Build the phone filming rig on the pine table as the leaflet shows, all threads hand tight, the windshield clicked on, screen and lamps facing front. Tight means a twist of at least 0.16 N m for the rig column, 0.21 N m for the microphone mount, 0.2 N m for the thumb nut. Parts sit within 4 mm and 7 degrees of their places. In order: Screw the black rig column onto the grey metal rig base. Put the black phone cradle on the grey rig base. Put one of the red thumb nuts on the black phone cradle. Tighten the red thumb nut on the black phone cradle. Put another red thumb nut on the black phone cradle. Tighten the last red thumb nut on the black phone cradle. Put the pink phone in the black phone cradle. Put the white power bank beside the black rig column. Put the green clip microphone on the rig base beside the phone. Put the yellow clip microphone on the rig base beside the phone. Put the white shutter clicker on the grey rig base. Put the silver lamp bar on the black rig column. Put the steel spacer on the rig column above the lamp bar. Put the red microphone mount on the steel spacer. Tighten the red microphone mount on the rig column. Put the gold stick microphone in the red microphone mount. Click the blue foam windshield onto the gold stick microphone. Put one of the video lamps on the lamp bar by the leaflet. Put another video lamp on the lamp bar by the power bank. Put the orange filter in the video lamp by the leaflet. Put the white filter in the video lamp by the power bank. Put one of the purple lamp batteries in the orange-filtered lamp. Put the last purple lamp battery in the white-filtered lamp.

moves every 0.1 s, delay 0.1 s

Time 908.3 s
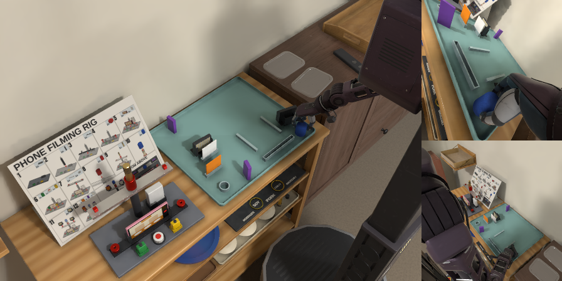C549 R581786511499600500405500531022t513515604i513563606m506536561r491534555l482533549e651698489

R499487500m500500497r500500498l501501498
R498474500r500500498
R497460501500498500500m500500497r500500498l500500498
R494450505500497499500
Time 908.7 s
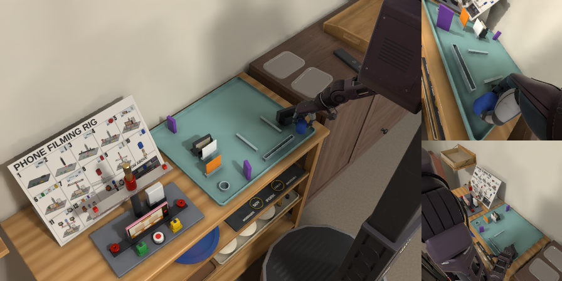C549 R581781511499600500405499531018t513518604i513560605m506536557r492534551l483534547e654697489

R490445509500497500500m500500497r500500498l500500498
R487445512500496500500
R485445514500496500500
R485447514500496500500t502516496m500501499r500501498l500501499
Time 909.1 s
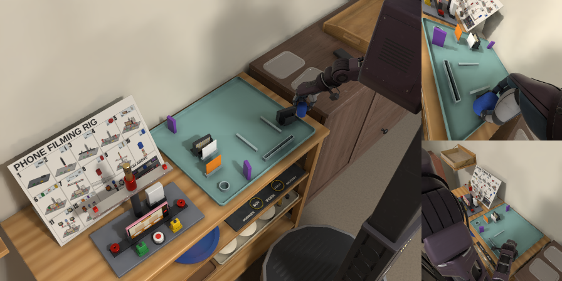C549 R578760514499600500404499527016t513519604i514559605m506536554r492534549l482534544e661692495

R485448514500497500500
R487456512499497500500
R489467509499497500500
R493480506
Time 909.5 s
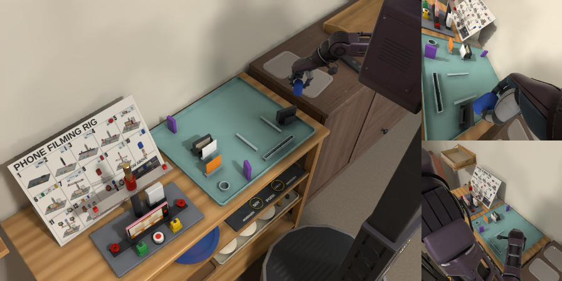C549 R572740520499600500403499522015t513520604i514558605m506537553r492535548l482535544e660687504

R496491502
Rt501518495i501483495m500501500r500501499l500501499
hold
hold
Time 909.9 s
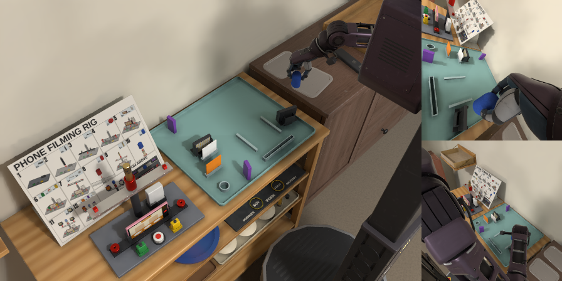C549 R571735522500600499402500521015t513520604i513558605m506537553r492535547l482535543e659685507

B501502503
B502508511
B505518524
B507527537
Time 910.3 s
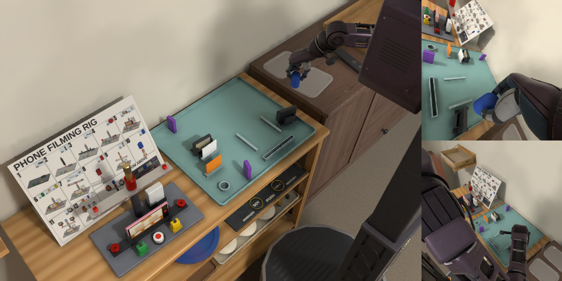C549 R569735521499600499402499520014t513521604i512557605m506538553r492536547l482536543e657686507

R495499498501500499500 B509535549
B511543560
B512550568
B513553572
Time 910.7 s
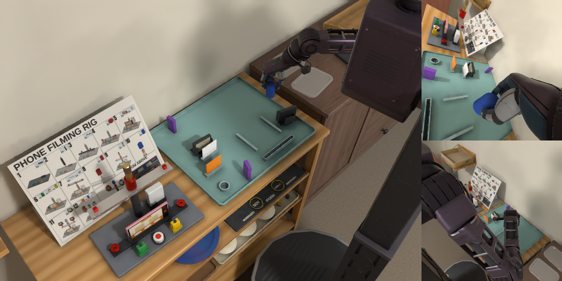C549 R543734506500600500400500506014t513521604i512557605m506538553r492536547l482536543e632686505

B513556576
B513558579
B513557578
B513555576
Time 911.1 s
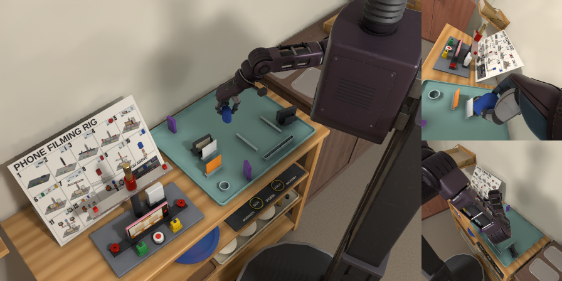C549 R506735476500600500401500484014t513521604i512557605m506538553r492536547l482536543e594686495

B512551570
B511546562
Rt500517495i503484495 B510539554
B508532544
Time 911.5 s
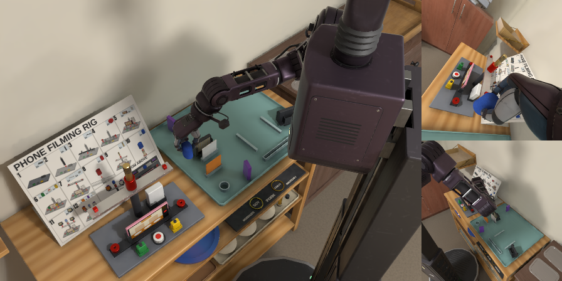C549 R478735441500600500407500464014t513521604i512557605m506538553r492536547l482536543e561685478

B506522531
B504513518
hold
hold
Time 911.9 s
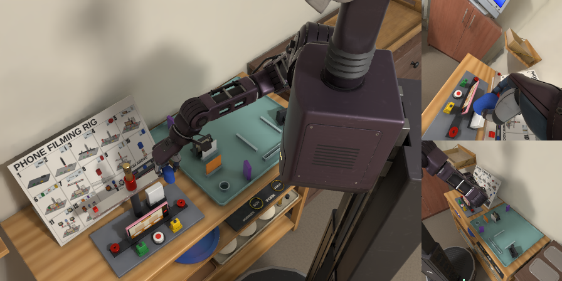C549 R468734422500600500411500455014t512521604i513557605m506538553r492536547l482536543e546685467

hold
hold
hold
hold
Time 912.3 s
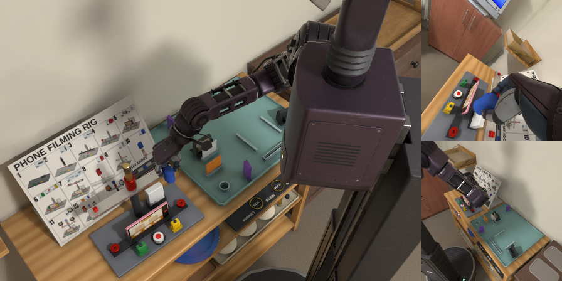C549 R468734423500600500411500455014t512521604i513557605m506538553r492536547l482536543e546685467

hold
hold
R497485500500498500500
R491470499500495500500
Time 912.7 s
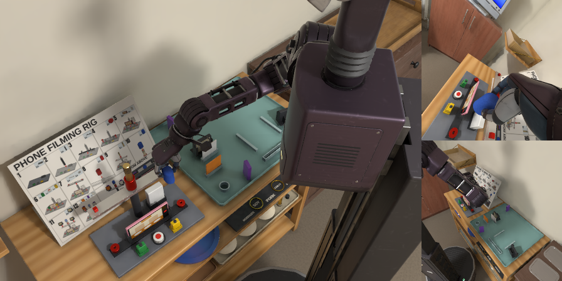C549 R468734423500600500411500455014t512521604i513557605m506538553r492536547l482536543e546685467

R479461500500493500500
R468462500500492500500
R458467501500491500500
R454473501500491500500
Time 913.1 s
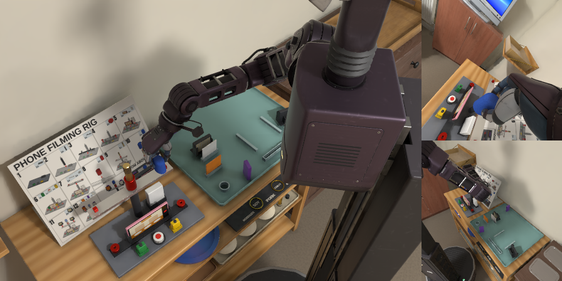C549 R461721423500600500415500448014t512521604i513557605m506538553r492536547l482536543e537681470

R453481501500492500500
R458489501500493500500
R473502500
R489512500501498500500
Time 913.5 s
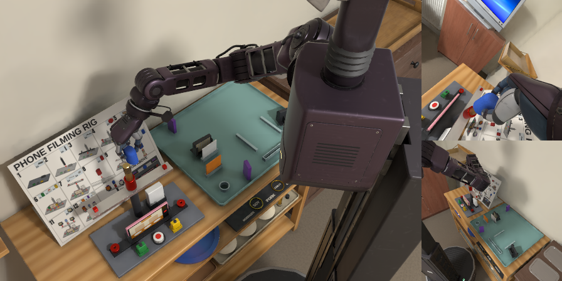C549 R443714424500600500421500438014t512521604i513557605m506538553r492536547l482536543e520677466

R499512499
R501505499500500501500
hold
hold
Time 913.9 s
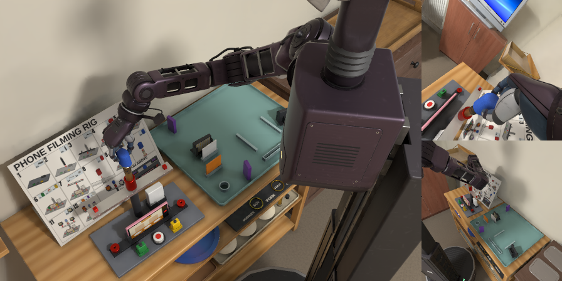C549 R440717424500600500423500437014t512521604i513557605m506538553r492536547l482536543e518678464

hold
hold
R502499499t503518495
hold
hold
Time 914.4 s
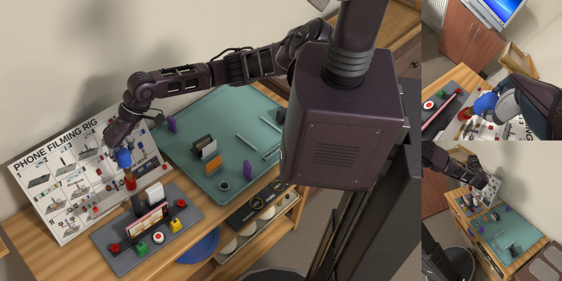C549 R440717424500600500422500437016t512520604i513559605m506538553r492536547l482536543e518678464

hold
hold
R501500498501500499500
R501501498502500498500
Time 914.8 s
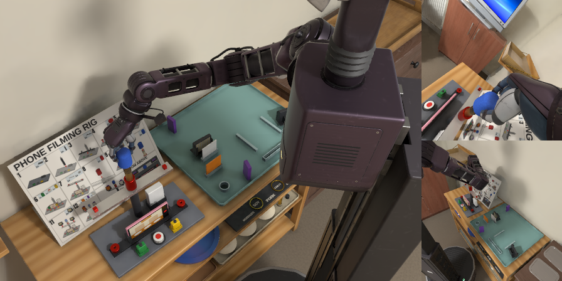C549 R440717424500600500422500437018t513519604i513560605m506538553r492536547l482536543e518678464

R501503498502500498500
R500505499
R500506499
R501505499
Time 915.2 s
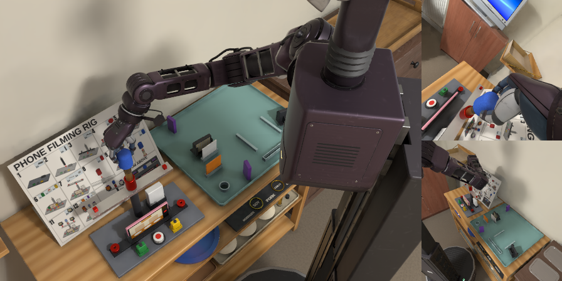C549 R440718424502600502422503437020t513517605i513561605m506538553r492536547l482536543e517678463

R501505499
R501505499
R501506499
R501506499
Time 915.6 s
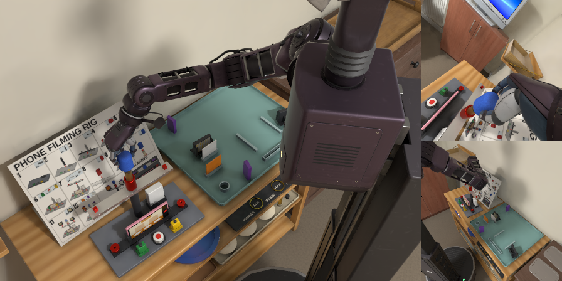C549 R440721424502600502422503437021t513516605i513562605m506538553r492536547l482536543e518678463

R500506499
R500505498
R500505498
R501505499
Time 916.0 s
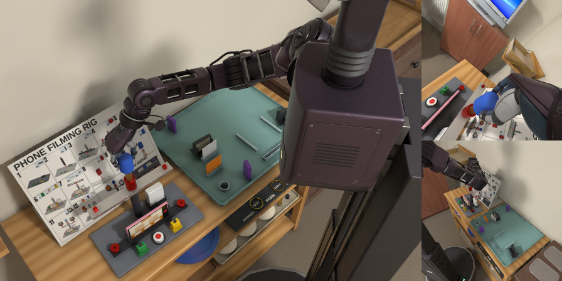C549 R440723424502600502422503437021t513516605i513562605m506538553r492536547l482536543e518679462

R501506499
R501506499
R501506498t500522495
R501505498
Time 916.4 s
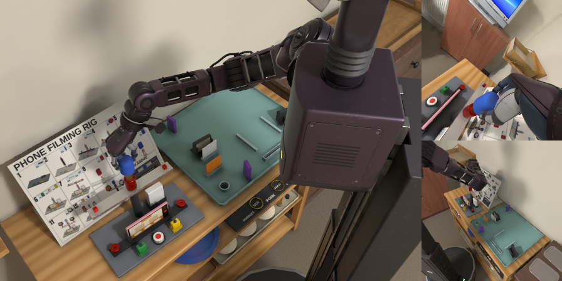C549 R440725424502600502422503437021t513516605i513562605m506538553r492536547l482536543e518680462

hold
R500501499
hold
hold
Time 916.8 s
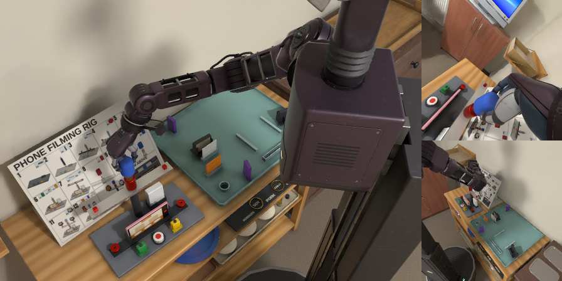C549 R440727424502600502422503437021t512516605i513561605m506538553r492536547l482536543e518680461

hold
Rt504532489i504471490r500501501
Rt505540482i506463483
R501501499i506462482
